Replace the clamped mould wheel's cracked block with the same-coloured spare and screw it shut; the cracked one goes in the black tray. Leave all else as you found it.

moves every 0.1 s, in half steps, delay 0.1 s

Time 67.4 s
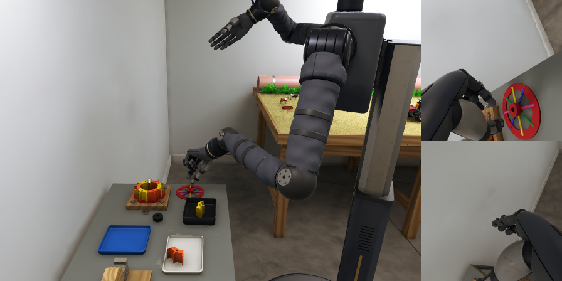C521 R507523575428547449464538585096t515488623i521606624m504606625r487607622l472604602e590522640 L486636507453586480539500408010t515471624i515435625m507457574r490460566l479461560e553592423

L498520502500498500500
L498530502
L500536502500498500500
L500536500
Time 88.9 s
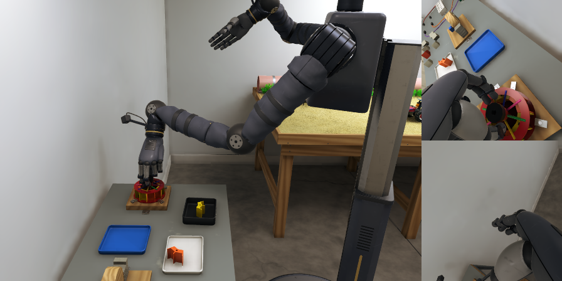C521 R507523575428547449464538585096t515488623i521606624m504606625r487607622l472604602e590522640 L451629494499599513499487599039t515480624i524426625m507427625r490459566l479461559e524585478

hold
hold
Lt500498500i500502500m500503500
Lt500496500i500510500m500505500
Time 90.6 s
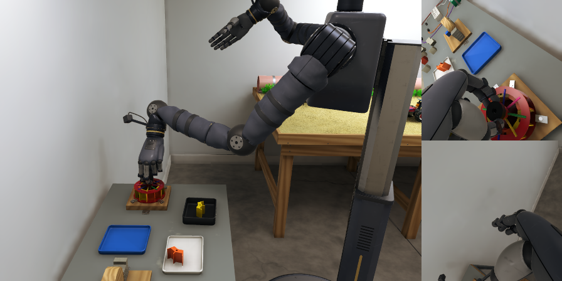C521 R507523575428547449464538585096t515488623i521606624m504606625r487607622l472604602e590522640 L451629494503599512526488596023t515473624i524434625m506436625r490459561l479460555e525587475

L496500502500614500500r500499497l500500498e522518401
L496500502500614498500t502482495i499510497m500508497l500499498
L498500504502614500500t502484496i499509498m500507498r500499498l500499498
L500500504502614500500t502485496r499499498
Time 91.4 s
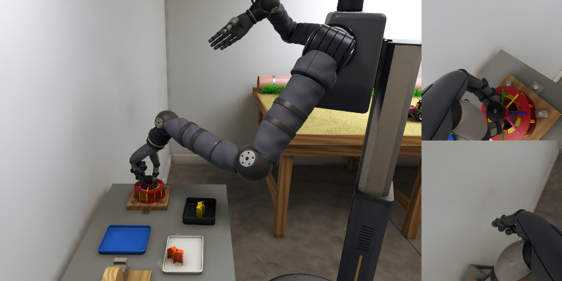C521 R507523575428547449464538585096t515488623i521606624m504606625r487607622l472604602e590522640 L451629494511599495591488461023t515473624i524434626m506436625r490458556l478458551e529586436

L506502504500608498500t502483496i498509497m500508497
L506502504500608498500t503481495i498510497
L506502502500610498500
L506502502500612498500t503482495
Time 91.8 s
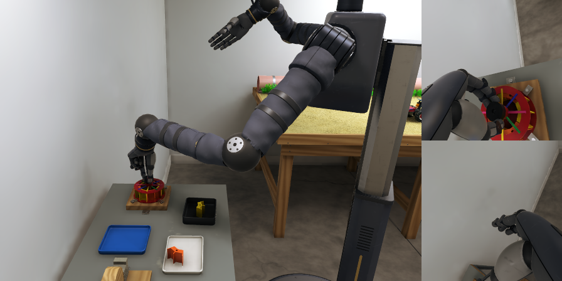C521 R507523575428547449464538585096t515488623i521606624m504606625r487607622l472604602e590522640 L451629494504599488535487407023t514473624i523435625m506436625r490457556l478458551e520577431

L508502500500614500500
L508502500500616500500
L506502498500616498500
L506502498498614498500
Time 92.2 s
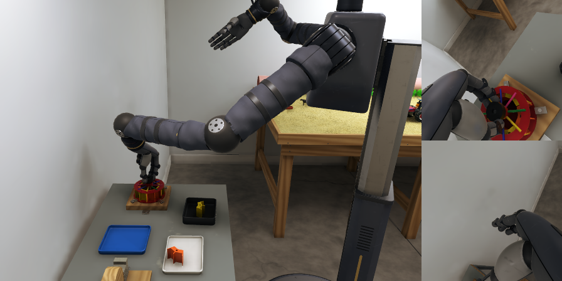C521 R507523575428547449464538585096t515488623i521606624m504606625r487607622l472604602e590522640 L451629495493599490453488413023t515474624i523435625m506436625r490457556l478458551e509570442

L506502496498614500500
L506500496498616500500
L504500494498616500500
L502500494498614500500t502482495i499508498m500506498
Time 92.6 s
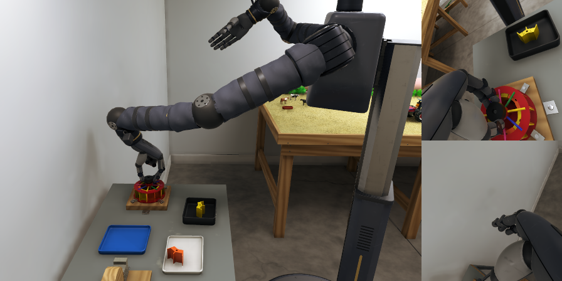C521 R507523575428547449464538585096t515488623i521606624m504606625r487607622l472604602e590522640 L451629495488599498403488479023t515474624i523435625m506437625r490457556l478458551e501561460

L502500494498584500500
L500500496498538500500t501484496i499507498m500505498
Lt501486496m500504498
Lt501485496
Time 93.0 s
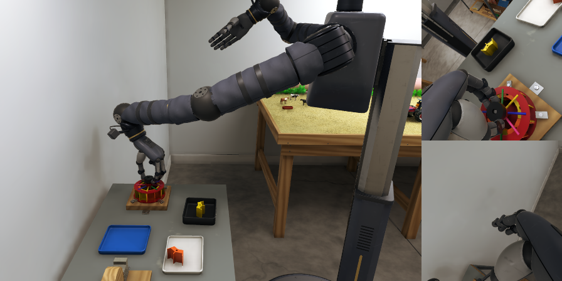C521 R507523575428547449464538585096t515488623i521606624m504606625r487607622l472604602e590522640 L452629495489599504405488527023t515474624i523435625m506437625r490457556l478458551e499558468

Lt501484496m500505498
Lt501492498i500503499m500503499
Lt501500500i500499500m500500501
Lt500502500i500498500m500498500
Lt500503500i500497500m500497500
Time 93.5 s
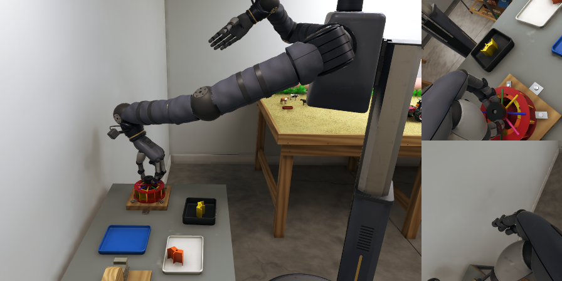C521 R507523575428547449464538585096t515488623i521606624m504606625r487607622l472604602e590522640 L452629495489599503405488527025t515475624i523435625m506436625r490457556l478458551e499558468

Lt500503500i500496500m500496500
Lt501505500i500493500m500491500r500501502l500501502
Lm500493500r500501504l501503503
Lt501501500r500503505l501502505
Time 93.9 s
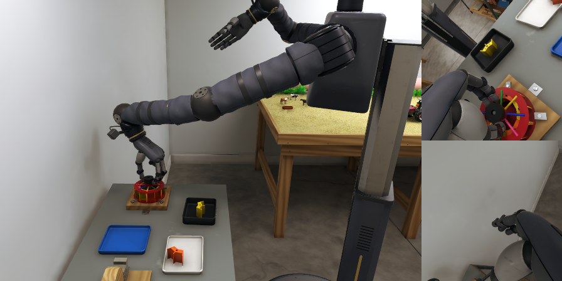C521 R507523575428547449464538585096t515488623i521606624m504606625r487607622l472604602e590522640 L452629494489599503404488527034t514479624i523430625m506431625r490457556l478459551e499558468

Lr500501506l500501503
Lt500499500l500500502
L500500500500470500500r500500504l500500502
L502500502500424500500
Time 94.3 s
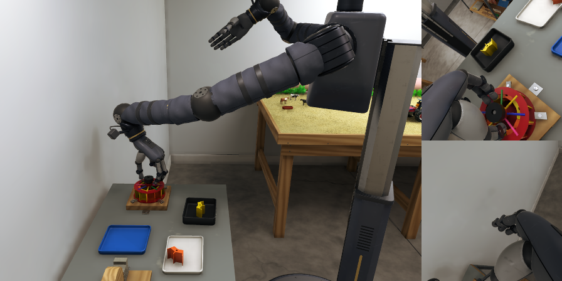C521 R507523575428547449464538585096t515488623i521606624m504606625r487607622l472604602e590522640 L452629494488599503404488527039t515480624i523426625m506426625r490460563l478461556e499558468

L502500502502396500500r500500502
L498500502502388500500l501500502
L498500500500386500500r500500501e524536417
L498500502500386500500
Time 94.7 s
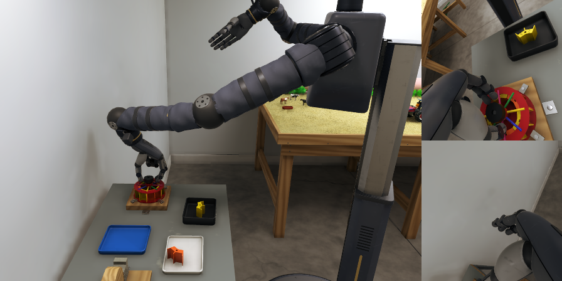C521 R507523575428547449464538585096t515488623i521606624m504606625r487607622l472604602e590522640 L452629495489599495409488460039t515480624i523426625m506426625r490460565l478461558e501562459

L498500502502386500500l500500501
L498498502502386502500
L498498500502388502500
L498498500502390502500
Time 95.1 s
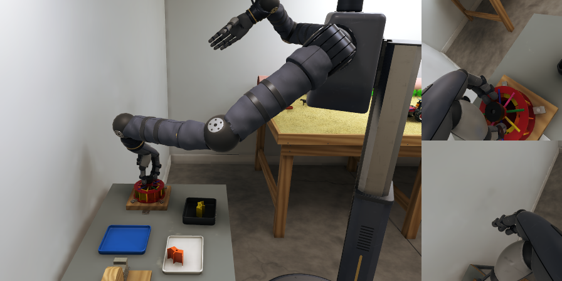C521 R507523575428547449464538585096t515488623i521606624m504606625r487607622l472604602e590522640 L451629495497599488470487405039t515480624i523426625m506426625r490460566l479461559e510571441

L498500500500392500500
L500500502500392500500e556542481
L500500502502392500500
L500500500502392500500e546546517
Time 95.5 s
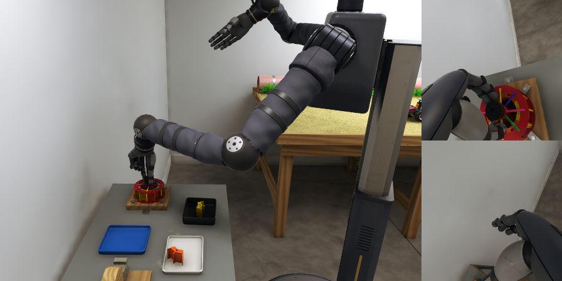C521 R507523575428547449464538585096t515488623i521606624m504606625r487607622l472604602e590522640 L451629494506599489549487414039t515480624i523426625m506426625r490460566l479461559e521579432

L498498498500390500500
L498500498498388500500
L498500498498386500500
L500502498500386500500
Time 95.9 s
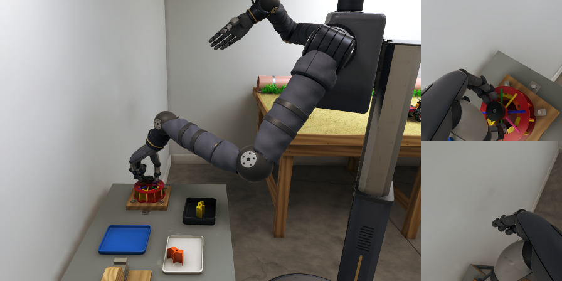C521 R507523575428547449464538585096t515488623i521606624m504606625r487607622l472604602e590522640 L451629494512599498597488477039t515480624i523426625m506426625r490460566l479461559e530588438

L502502500500386500500
L504502500498386498500e490504598
L504500500498386496500e476488593
L502498500498386498500
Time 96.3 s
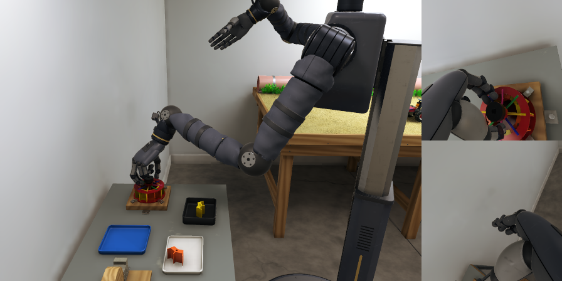C521 R507523575428547449464538585096t515488623i521606624m504606625r487607622l472604602e590522640 L451629494509599509581488558039t515480624i523426625m506426625r490460566l479461559e531592457

L504500500498386498500
L506500502500386498500
L506500504500404498500
L504498504498448496500
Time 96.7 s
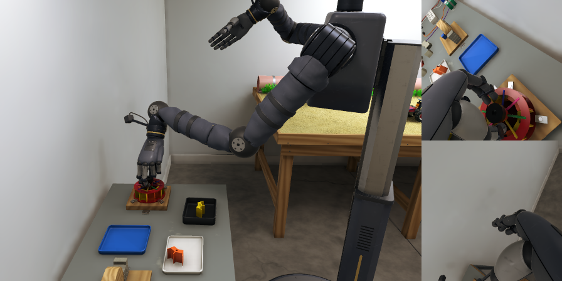C521 R507523575428547449464538585096t515488623i521606624m504606625r487607622l472604602e590522640 L451629493500599513509487599039t515480624i523426625m506426625r490460566l479461559e525587477

L502498502498484498500
hold
hold
Lt500495500i500506500m500505500
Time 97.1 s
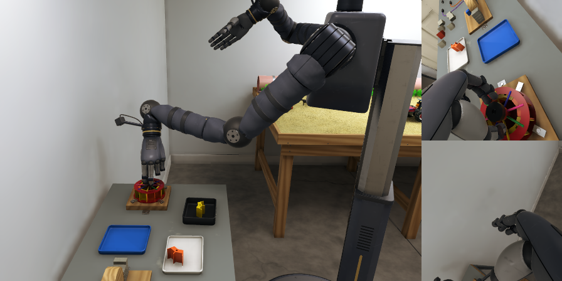C521 R507523575428547449464538585096t515488623i521606624m504606625r487607622l472604602e590522640 L451629494498599512485488598039t515480624i523426625m506426625r490460566l479461559e522583482

Li500509500
Lt500495500i500504500m500505500
Lt500496500i500505500m500505500
Lt500496500i500499500m500505500
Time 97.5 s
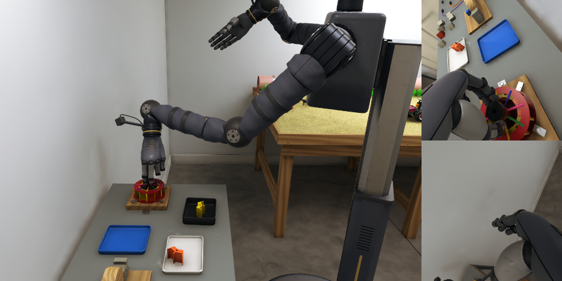C521 R507523575428547449464538585096t515488623i521606624m504606625r487607622l472604602e590522640 L451629494498599512486488598029t515476624i523432625m506431625r490460566l479461559e523583482

Lt500498500i500501500m500501500
Lt501490497i499505498m500503498r500500498l500500499
Lt501486496i499507498m500505497r500500497l501500497
L500500500500518500500t501488497i499506499
L498500498500562500500t501487497i499506499m499506498r500500497e519528454
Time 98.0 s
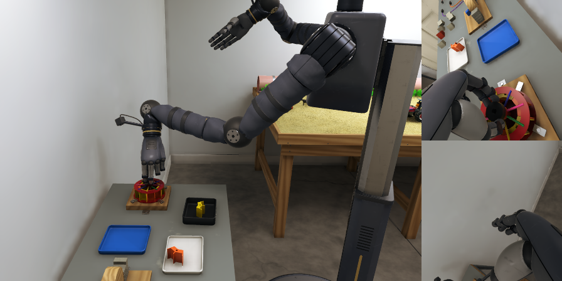C521 R507523575428547449464538585096t515488623i521606624m504606625r487607622l472604602e590522640 L451629494498599512486488598025t515474624i523433625m506434625r490460564l479461558e522583482

L496500498500598500500t501484496i499508498m499507498r500500497l501500498
L498500498500612500500t500483495i499508498l500500498
L498500500502614500500t500480494i499509497m500508497r500500497l500500498
L498500502500614500500t500478493i499510497m500509497l500500498e520516400
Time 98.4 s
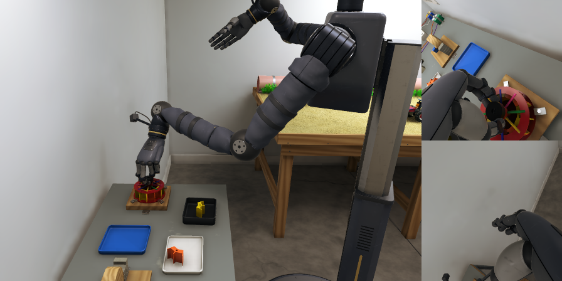C521 R507523575428547449464538585096t515488623i521606624m504606625r487607622l472604602e590522640 L451629494506599511545488588024t516473624i523434625m506434625r490460561l479461555e528590469

L498500502500614500500t500477492i499511497m500510496r500499497l500499498
L500500502502614500500l500499498
L500500502502614500500r500499498l500499498
L500500502502616500500
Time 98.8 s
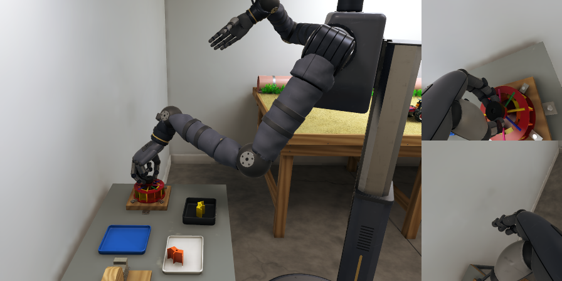C521 R507523575428547449464538585096t515488623i521606624m504606625r487607622l472604602e590522640 L451629494512599503596487524023t516472624i524434625m506434625r490459558l479460553e531591448

L500500504502614500500r499499499l500499499
L502500504502610500500
L502500502502608500500
L502500502502608500500t500479493r500499499l500499499
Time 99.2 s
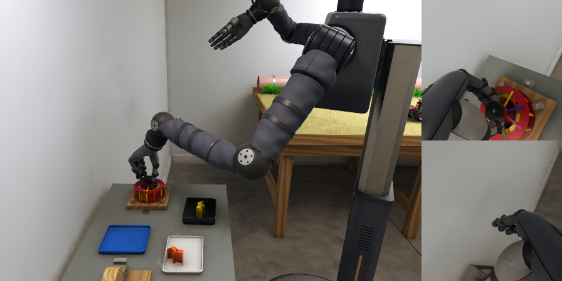C521 R507523575428547449464538585096t515488623i521606624m504606625r487607622l472604602e590522640 L451629494510599492581487443023t516472624i524434625m505434625r490458557l478459551e526583433

L502500502502610500500
L504500502500612500500
L504500502500612500500
L504500502500614498500
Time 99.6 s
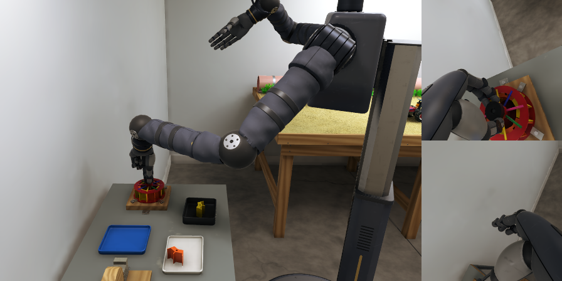C521 R507523575428547449464538585096t515488623i521606624m504606625r487607622l472604602e590522640 L451629494501599487514487402023t515472624i524435625m505434625r490458556l478458551e516575434

L504500500500616500500
L504500500500616500500
L504500500500614500500
L504500498500614500500
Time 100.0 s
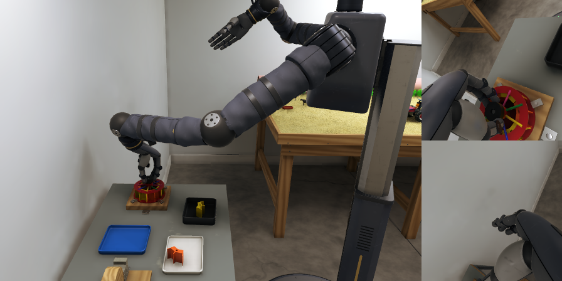C521 R507523575428547449464538585096t515488623i521606624m504606625r487607622l472604602e590522640 L451629494492599491435488425023t515473624i524435625m505434624r490458556l478458551e505567449

L504500498498614500500
L502500498498614502500
L502500498498604502500
L502500498498564500500
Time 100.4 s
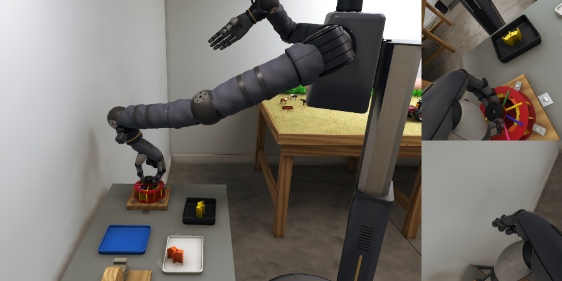C521 R507523575428547449464538585096t515488623i521606624m504606625r487607622l472604602e590522640 L451630494488599501401488499023t515473624i524436625m505435624r490458556l478458551e500559465

L502500500
hold
hold
Lt500483495i499506498m500506498
